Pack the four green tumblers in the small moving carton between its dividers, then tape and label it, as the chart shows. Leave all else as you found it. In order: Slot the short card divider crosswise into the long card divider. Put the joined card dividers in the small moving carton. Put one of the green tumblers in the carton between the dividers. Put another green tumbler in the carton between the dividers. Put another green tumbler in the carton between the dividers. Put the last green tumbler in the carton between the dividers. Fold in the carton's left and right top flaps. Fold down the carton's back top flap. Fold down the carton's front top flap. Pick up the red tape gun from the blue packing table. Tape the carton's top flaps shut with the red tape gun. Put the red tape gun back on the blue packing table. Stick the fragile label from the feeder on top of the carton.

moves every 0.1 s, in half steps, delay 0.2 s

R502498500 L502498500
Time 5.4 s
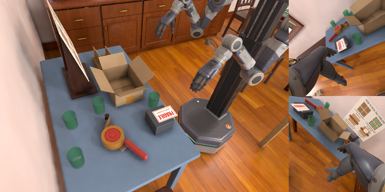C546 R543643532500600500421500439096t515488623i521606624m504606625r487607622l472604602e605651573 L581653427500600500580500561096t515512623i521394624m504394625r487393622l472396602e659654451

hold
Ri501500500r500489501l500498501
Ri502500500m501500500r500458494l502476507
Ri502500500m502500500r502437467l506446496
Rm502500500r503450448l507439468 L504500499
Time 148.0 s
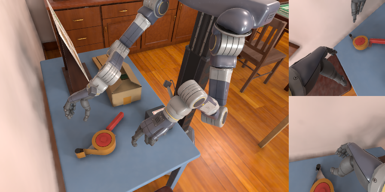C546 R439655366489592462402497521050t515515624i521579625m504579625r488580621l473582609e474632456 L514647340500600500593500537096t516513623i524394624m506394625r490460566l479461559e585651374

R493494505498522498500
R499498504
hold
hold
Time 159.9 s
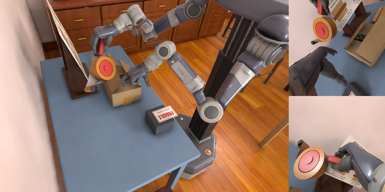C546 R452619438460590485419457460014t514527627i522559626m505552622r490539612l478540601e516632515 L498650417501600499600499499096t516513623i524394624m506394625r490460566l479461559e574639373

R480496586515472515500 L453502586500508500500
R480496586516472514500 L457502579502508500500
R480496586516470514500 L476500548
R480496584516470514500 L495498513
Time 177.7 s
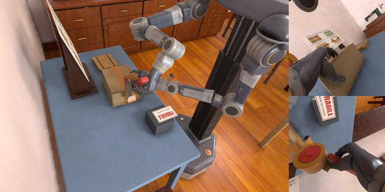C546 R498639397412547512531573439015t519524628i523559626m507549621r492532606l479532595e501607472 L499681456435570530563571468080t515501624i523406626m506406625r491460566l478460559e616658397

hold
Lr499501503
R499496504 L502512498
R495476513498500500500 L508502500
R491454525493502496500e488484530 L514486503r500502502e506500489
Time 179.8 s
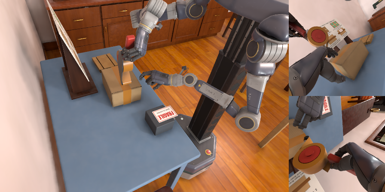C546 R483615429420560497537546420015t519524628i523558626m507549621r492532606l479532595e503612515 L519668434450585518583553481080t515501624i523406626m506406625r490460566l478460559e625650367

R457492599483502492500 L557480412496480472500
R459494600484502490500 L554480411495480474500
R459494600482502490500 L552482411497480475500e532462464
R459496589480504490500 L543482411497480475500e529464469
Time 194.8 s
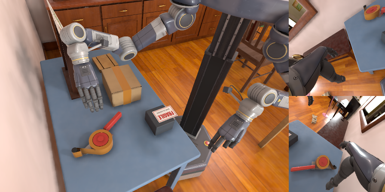C546 R461632371500600499549499413096t514472614i521621614m504622616r487623612l472618592e484622443 L587657344500600499571501570080t515501624i523406626m506406625r490460566l478460559e681630369

B501500512
hold
hold
hold
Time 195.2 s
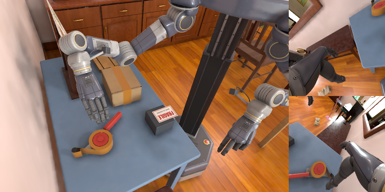C546 R464632363500600499553499415096t514472614i521621614m504622616r487623612l472618592e484622437 L592657343500600499568501574080t515501624i523406626m506406625r490460566l478460559e685630373

hold
hold
hold
hold
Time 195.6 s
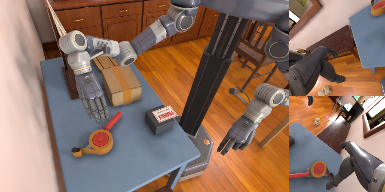C546 R464633364500600499553499415096t514472614i521621614m504622616r487623612l472618592e484622437 L592657343500600499568501573080t515501624i523406626m506406625r490460566l478460559e685630373

R502544500
R502590498
R504610499
R502606498
R502606498
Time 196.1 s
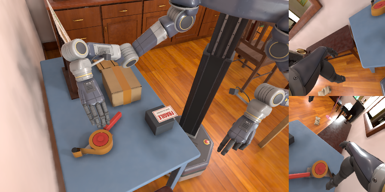C546 R464642363500600499553499415096t514472614i521621614m504622616r487623612l472618592e487627439 L592657343500600499568501573080t515501624i523406626m506406625r490460566l478460559e685630373

R504606499502498500500
R504604499
R504596499500500502500
R504560499
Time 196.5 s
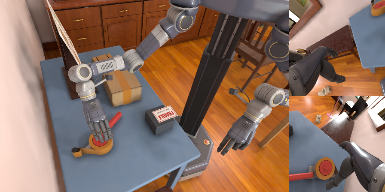C546 R465669362501600500553500415096t514472614i521621614m504622616r487623612l472617592e494636440 L592657343500600499568501573080t515501624i523406626m506406625r490460566l478460559e685630373

R502518500
hold
hold
hold
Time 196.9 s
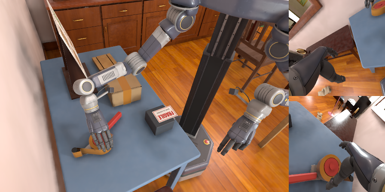C546 R465680362500600500553500415096t515472614i521621614m504622616r487623612l472617592e497638441 L592657343500600499568501573080t515501624i523406626m506406625r490460566l478460559e685630373

hold
hold
R502496500
Re493494503
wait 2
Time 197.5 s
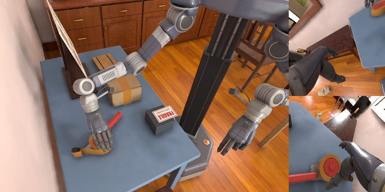C546 R465680362500600500553500415096t514472614i521621614m504622616r487623612l472617592e496637441 L592657343500600499568501573080t515501624i523406626m506406625r490460566l478460559e685630373

R487500505500502500500
R474502509500504500500
R480500508
hold
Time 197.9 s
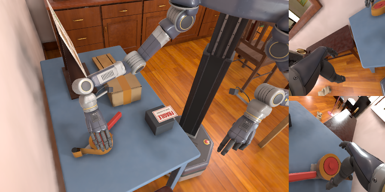C546 R463680362500600500552500415096t514472614i521621614m504622616r487623612l472617592e495637441 L592657343500600499568501573080t515501624i523406626m506406625r490460566l478460559e685630373

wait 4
R502500500
hold
hold
hold
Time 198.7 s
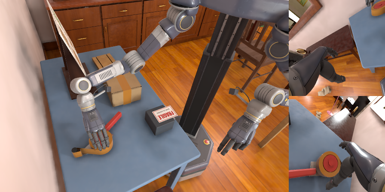C546 R461680363500600500552500414096t514472614i521621614m504622616r487623612l472617592e494636441 L592657343500600499568501573080t515501624i523406626m506406625r490460566l478460559e685630373

R502524502t501504502m500499500r500495503l500497503
R502548502t501508504i500496502m500497501
R502552502500500498500t500503501i500497502m500496502l500498502
R500544502t500505502i500497502m500498501r500499501
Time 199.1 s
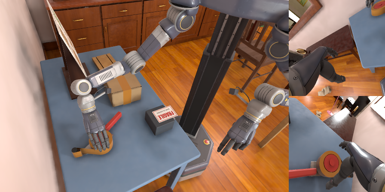C546 R461684363500600500552500414096t515474615i521621615m504621616r487620613l472616594e495636441 L592657343500600499568501573080t515501624i523406626m506406625r490460566l478460559e685630373

R500540502t500516505i500492503m500495501
R502534502t500500501i500501500m500501500
R502518502t500506502i500496502m500497501
R502504502t501514503i499492503m500495502r500496503l500496503
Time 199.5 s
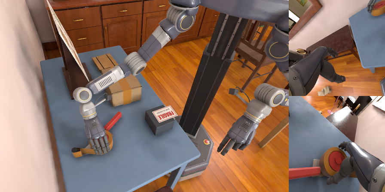C546 R461694363501600500552500414096t515486620i521614618m504616617r487618615l472615595e496637439 L592657343500600499568501573080t515501624i523406626m506406625r490460566l478460559e685630373

Rm500494503r500500499l500500499
Rt500488495i500505498m500503500r500501499l500501499
Rt498482493i501508497
Rt500487496i500507497m500498503r500496503l500496504
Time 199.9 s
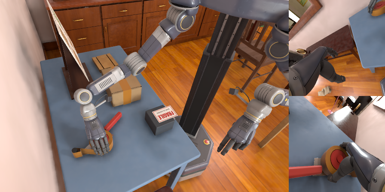C546 R461696363501600500552500414096t515492622i521610620m504612620r487616616l472613596e496637439 L592657343500600499568501573080t515501624i523406626m506406625r490460566l478460559e685630373

Rt500495498m500496503l500496504
Rt501499499m500495503r500495503l500495504
Ri500501500m500495503r500495503l500495503
Rm500495503r500495503l500492505
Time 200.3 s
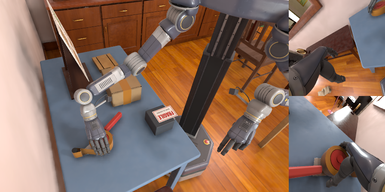C546 R461696363501600500552500414096t515476617i521618616m504613622r487614618l472611598e496637439 L592657343500600499568501573080t515501624i523406626m506406625r490460566l478460559e685630373

Rm500495503r500495503
Rt500504502i500497501m500498500r500498501l500502499
R502500502t500518507i500490504m500494500
Rt501531509i500483506m500490501
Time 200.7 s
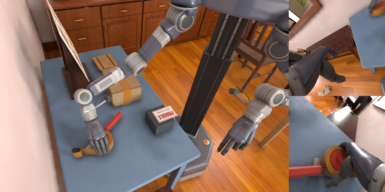C546 R461696363501600500552500414096t515476616i521619616m504609625r488608621l472600605e496637439 L592657343500600499568501573080t515501624i523406626m506406625r490460566l478460559e685630373

Rt502535506i500482505m500489501
Rt502528503i500485504m500486502
Rt500530502i500485505m500483502r500497501l500498502
Ri500484505
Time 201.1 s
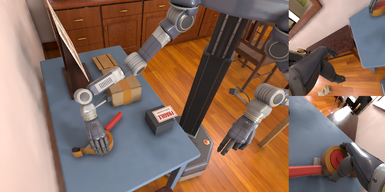C546 R461696363501600500552500414096t516492622i521608620m504607624r488608621l472606601e496637439 L592657343500600499568501573080t515501624i523406626m506406625r490460566l478460559e685630373

Rr500497500
Rt499530502
hold
hold
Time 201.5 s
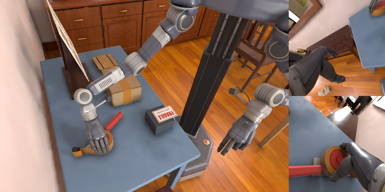C546 R461696363501600500552500414096t516492623i521608621m504607625r488604621l472603603e496637439 L592657343500600499568501573080t515501624i523406626m506406625r490460566l478460559e685630373

R502490500
R502478500
R502462500500502502500
R502452502500504502500t498528501i499481505m501481502
R505454503500516500500
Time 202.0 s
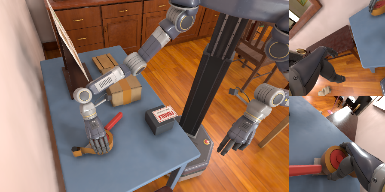C546 R461693363501600500551500414096t516493623i521610620m504609625r488605621l472603603e496637439 L592657343500600499568500573080t515501624i523406626m506406625r490460566l478460559e685630373

R509466504500530500500i499479506m501479502r500494502
R511480504500536500500
R511488504500538500500t498526500i499477506r500492502
R509492506500538500500i499476506m500477501r501494501
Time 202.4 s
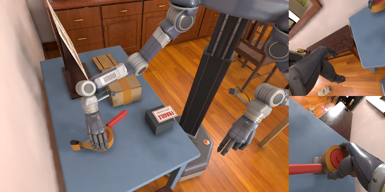C546 R462686364500600500537500407096t516494624i521613619m504610625r487605621l472603603e499640443 L592657343500600499568501573080t515501624i523406626m506406625r490460566l478460559e685630373

R509494506500536500500
R511496504500536500500t496526500i500476506e527520518
R511498504500536500500
R511498506500536500500
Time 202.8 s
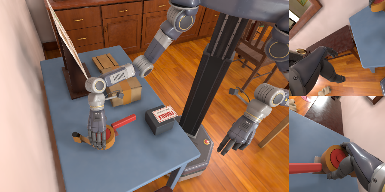C546 R464685365500600500509500400096t517494624i521613619m504611625r487605621l472603603e506647448 L592657343500600499568501573080t515501624i523406626m506406625r490460566l478460559e685630373

R509498506500538500500t495525500r501493502
R511498504500538500500
R511498504500536500500
R511498506500536500500
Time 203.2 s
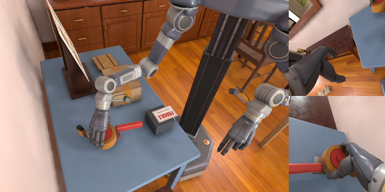C546 R466685365501600500480500402096t517494624i521613619m504611624r487605621l472603603e513651451 L592657343500600499568501573080t515501624i523406626m506406625r490460566l478460559e685630373

R511498504500536500500t494525500i499475506
R511500504500536500500
R509500506500536500500
R509498506500538500500
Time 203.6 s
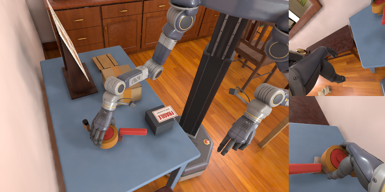C546 R468686366501600500454500411096t516494624i521612619m504611624r487605622l472603603e521654452 L592657343500600499568501573080t515501624i523406626m506406625r490460566l478460559e685630373

R511498506500538500500
R511498506500536500500
R509498504500536500500t494524500m501476502
R509498504500536500500
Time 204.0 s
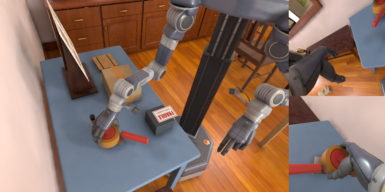C546 R470686367500600500430500428096t515494624i521612619m504611624r487605622l472603603e526656452 L592657343500600499568501573080t515501624i523406626m506406625r490460566l478460559e685630373

R511500506500538500500
R511498506500538500500
R509498506500534500500
R505498503500520500500i499474507
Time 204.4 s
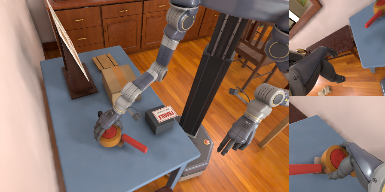C546 R472687368500600500413500451096t515494624i521612619m504611625r487605622l472603603e528656451 L592657343500600499568501573080t515501624i523406626m506406625r490460566l478460559e685630373

hold
hold
R503510505498498500500t495523501
R505524507
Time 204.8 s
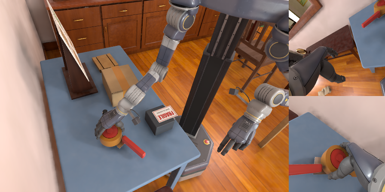C546 R473687368500600500407500462096t515494624i521613619m504611625r487605622l472603603e528656449 L592657343500600499568501573080t515501624i523406626m506406625r490460566l478460559e684630373

R506526509498498502500
R505522507t496523500i499473506
R503520505
R500516502
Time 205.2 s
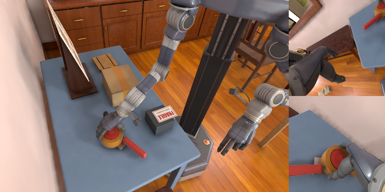C546 R474692370499600498408499461096t514493623i521612620m504610625r487605622l472603603e531657451 L592657343500600499568501573080t515501624i523406626m506406625r490460566l478460559e685630373

hold
Rt497523501
hold
hold
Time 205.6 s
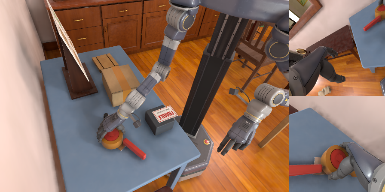C546 R474696370499600498408499461096t514493623i521612620m505610625r487605622l472603603e532657452 L592657343500600499568501573080t515501624i523406626m506406625r490460566l478460559e685630373

R502500502t498511502i499487505m500488502r501497501
Rt500501500i500500501m500500501r500500501
Rt500499500i500501499m500502499r500502500l500502499
Rt500499500i500501498m500503498r500503499l500503498
Rt500498500i500501498m500503497r500504498l500504497
Rt500494498i500508494m500506495r500507495l500508494
Rt500484492i500512491m500507494r500508495l500510493
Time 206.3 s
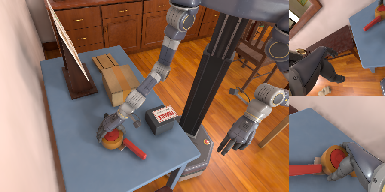C546 R474696370499600498408499461096t514489623i521615618m504613624r487607622l472605602e532657452 L592657343500600499568501573080t515501624i523406626m506406625r490460566l478460559e684630373

Rt498487493i500509494m500503497r500507495l500506495
Rt500493495i500502499l500502498
Rt501500500i500496504r500502499
Rt502502501i500494505
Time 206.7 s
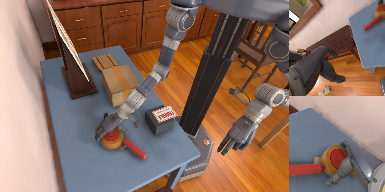C546 R474696370499600498408499461096t514476617i521625610m504619618r487616616l472614595e532657452 L592657343500600499568501573080t515501624i523406626m506406625r490460566l478460559e684630373

Ri500494505
Ri500495504
hold
hold
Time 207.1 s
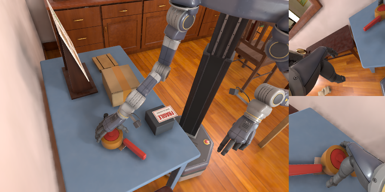C546 R474696370499600498408499461096t515477617i521619616m504618619r487618615l472614594e532657452 L592657343500600499568501573080t515501624i523406626m506406625r490460566l478460559e684630373

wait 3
Ri500499500
R500498502
hold
hold
R500464502 L475498519492504511500t500491500i500507500m500508500
R500430502500498500500 L449498536483508523500t500487500i500511500m500512500
R505420505500488500500 L440496544480508526500t500487500i500510500m500512500
